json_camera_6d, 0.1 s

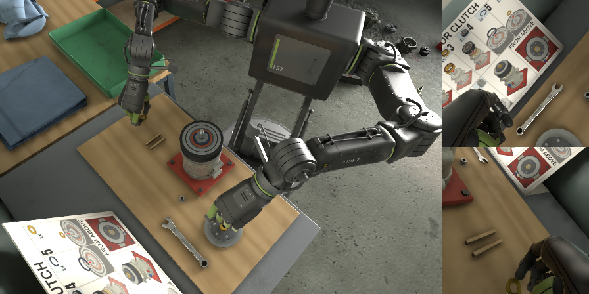R -252 -92 912, -6 52 85, -30 81 -51, 9, tips 18 30 106, 18 64 108, 6 44 68, -10 39 60, -21 39 54. L 20 151 653, -6 50 86, 87 -39 29, 22, tips 16 -21 106, 17 -72 107, 6 -44 74, -10 -40 65, -21 -39 59. Camera 799, 7 -50 -86
{"right": {"position": [-0.252, -0.092, 0.912], "rotation": [0.953, 0.282, -0.109, -0.298, 0.808, -0.509], "gripper": 0.009, "thumb": [0.018, 0.030, 0.106], "index": [0.018, 0.064, 0.108], "middle": [0.006, 0.044, 0.068], "ring": [-0.010, 0.039, 0.060], "little": [-0.021, 0.039, 0.054]}, "left": {"position": [0.020, 0.151, 0.653], "rotation": [-0.482, -0.771, 0.415, 0.874, -0.389, 0.293], "gripper": 0.022, "thumb": [0.016, -0.021, 0.106], "index": [0.017, -0.072, 0.107], "middle": [0.006, -0.044, 0.074], "ring": [-0.010, -0.040, 0.065], "little": [-0.021, -0.039, 0.059]}}

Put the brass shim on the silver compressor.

{"right": {"position": [-0.223, -0.091, 0.871], "rotation": [0.958, 0.267, -0.101, -0.281, 0.813, -0.510], "gripper": 0.006, "thumb": [0.017, 0.031, 0.105], "index": [0.018, 0.061, 0.107], "middle": [0.006, 0.044, 0.067], "ring": [-0.010, 0.041, 0.059], "little": [-0.020, 0.040, 0.053]}, "left": {"position": [0.020, 0.152, 0.654], "rotation": [-0.482, -0.771, 0.415, 0.874, -0.389, 0.293], "gripper": 0.014, "thumb": [0.017, -0.029, 0.104], "index": [0.019, -0.063, 0.104], "middle": [0.006, -0.044, 0.072], "ring": [-0.010, -0.040, 0.063], "little": [-0.021, -0.040, 0.058]}}
